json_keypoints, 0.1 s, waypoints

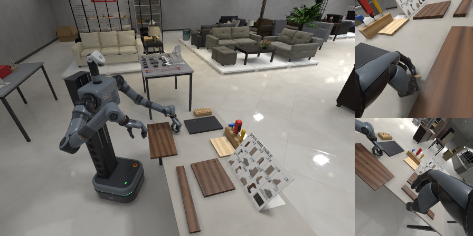R 494 -339 1105, 1 1 -100, 82 58 1, 41, tips 17 18 123, 26 76 124, 6 75 124, -15 76 121. L 594 190 736, -18 -29 -94, -96 25 11, 0, tips 17 -36 107, 25 -53 109, 6 -44 68, -13 -41 61. Base. Camera 927 -1120 1799, -19 81 -56, 98 22 -1
{"right": {"points": [493.3, -340.3, 1225.1, 468.8, -357.2, 1104.8, 519.1, -321.8, 1105.3], "thumb": [16.6, 17.7, 123.4], "index": [26.2, 75.8, 124.3], "middle": [5.6, 75.4, 124.1], "ring": [-15.2, 76.1, 121.2]}, "left": {"points": [615.8, 224.7, 848.7, 583.9, 192.1, 737.2, 603.2, 187.2, 734.9], "thumb": [17.0, -35.7, 107.5], "index": [24.5, -53.5, 109.1], "middle": [5.6, -44.2, 68.4], "ring": [-13.3, -40.9, 60.9]}, "base": [0.0, 0.0, 0.000]}

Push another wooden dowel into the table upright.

{"right": {"points": [494.2, -339.4, 1225.0, 470.2, -356.2, 1105.0, 518.3, -322.5, 1105.0], "thumb": [16.6, 20.7, 123.4], "index": [26.2, 73.8, 124.3], "middle": [5.6, 73.4, 124.1], "ring": [-15.2, 73.1, 121.2]}, "left": {"points": [616.5, 224.3, 848.8, 583.8, 192.4, 737.4, 603.6, 187.0, 735.0], "thumb": [17.4, -37.9, 106.4], "index": [24.5, -51.5, 107.9], "middle": [5.6, -44.2, 68.5], "ring": [-13.5, -41.1, 60.2]}, "base": [-0.7, 0.0, -0.001]}
